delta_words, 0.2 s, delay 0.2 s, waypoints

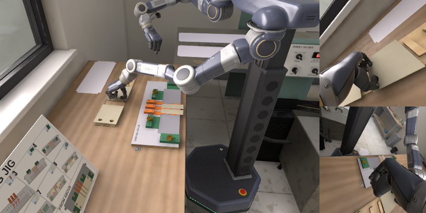R -17 581 1294, 0 100 0, 64 0 -77, 0, tips 21 44 81, 18 48 125, 6 44 75, -9 40 67, -23 39 60. L -220 746 1065, 1 100 0, 99 -1 -13, 19, tips 16 -23 106, 17 -69 108, 6 -44 69, -10 -40 62, -21 -40 56. Base. Camera 1578, 0 60 80, 100 -1 0

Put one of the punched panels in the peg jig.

R right 1 tipaway 0t501500500i500500500m500500500r500500500l500500500 L up 21 near 1 tipaway 0 close 15t500498499i501505498m500500500r500500500l500500500 B500500500
